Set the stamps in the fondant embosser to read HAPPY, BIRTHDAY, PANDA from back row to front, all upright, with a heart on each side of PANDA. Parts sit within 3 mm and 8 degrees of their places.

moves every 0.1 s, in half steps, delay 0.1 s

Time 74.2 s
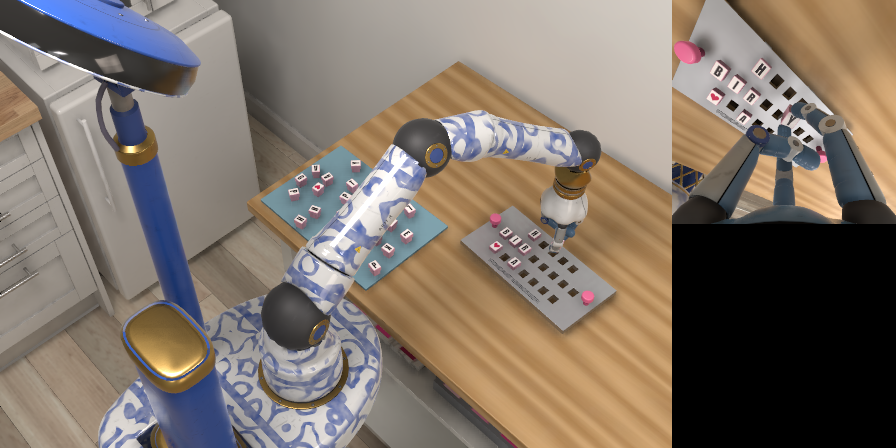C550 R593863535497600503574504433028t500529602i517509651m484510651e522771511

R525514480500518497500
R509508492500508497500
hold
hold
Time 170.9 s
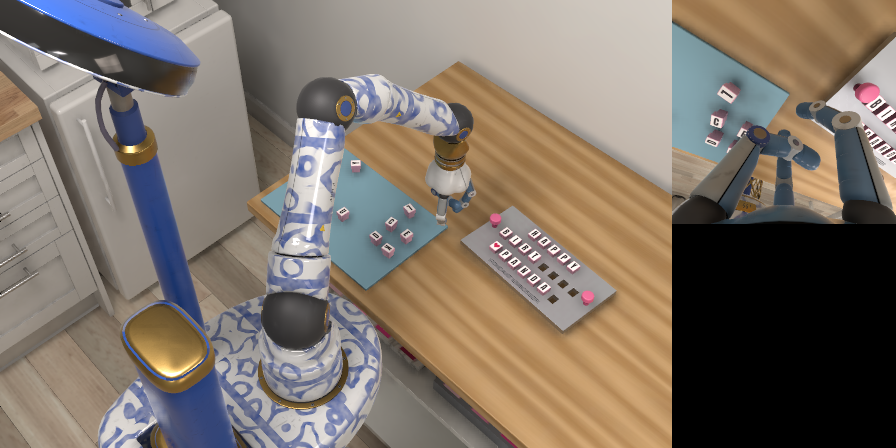C550 R535865561499600502570502429036t500529602i521512647m479513646e481755522

R381500549500496500500e426498504
R382500551499494499500
R379500551497494500500
R379500551499496501500
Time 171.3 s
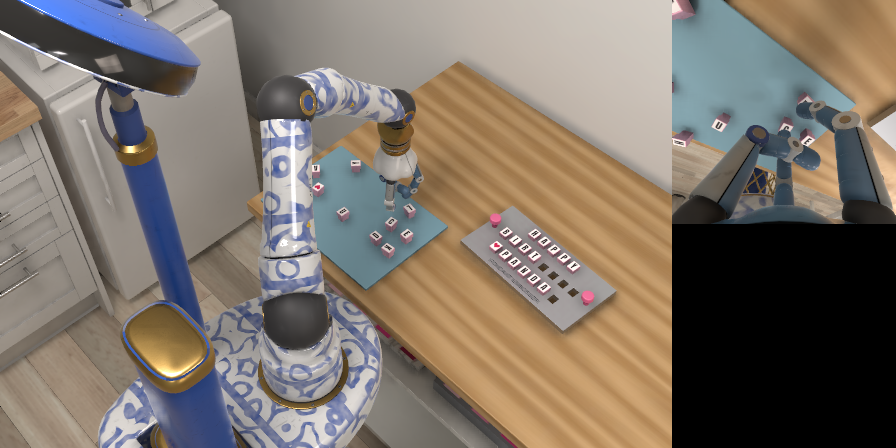C550 R509865572500600501572501431036t500529602i521512647m479513646e465754522

R381500549500496500500
R385502548500494500500
R395508545
R411512538500496500500
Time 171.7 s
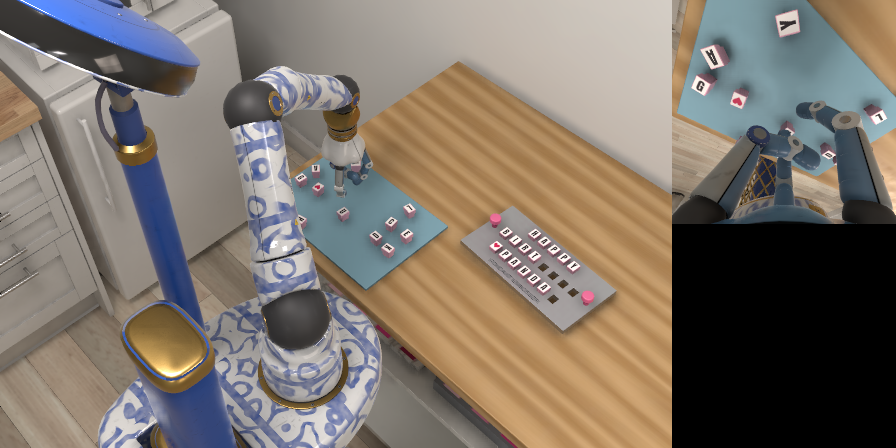C550 R484865583500600500575500434036t500529602i521512647m479513646e452757523

R442512525
R469508514
R488506505
hold
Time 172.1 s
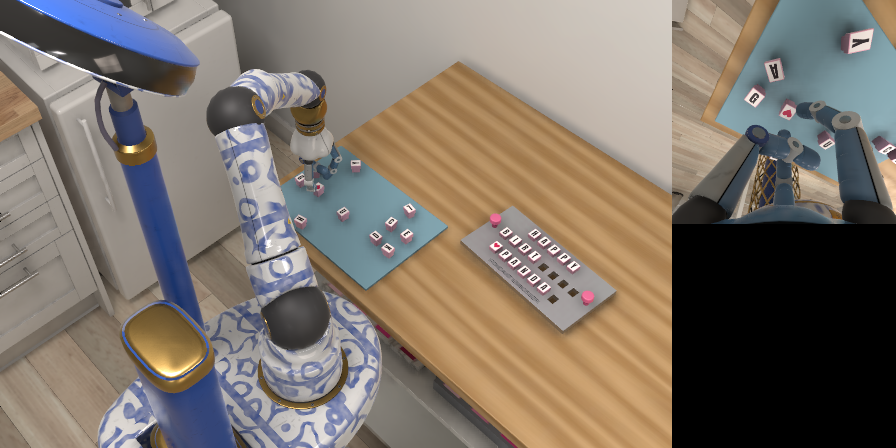C550 R470868588501600500576500435036t500529602i521512647m479513646e445761524

hold
hold
hold
R503504500
